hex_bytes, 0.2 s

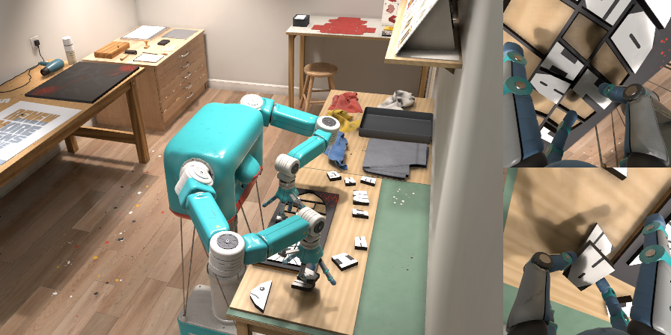R 137 1131 1127, -1 100 0, 54 1 84, 40, tips 0 -27 123, 87 0 116, 0 26 123, -87 0 116. L 88 1142 1460, -1 100 -1, -42 -1 -91, 44, tips 0 28 123, 92 0 112, 0 -29 123, -93 0 111. Base. Camera 1212, -2 54 84, 100 4 0

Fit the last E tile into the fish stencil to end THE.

920A49807805807785CDA8008008008008008008008008008008008009166167C97FE7FF81AA958008008008058007F38008008007F88007EF800800800
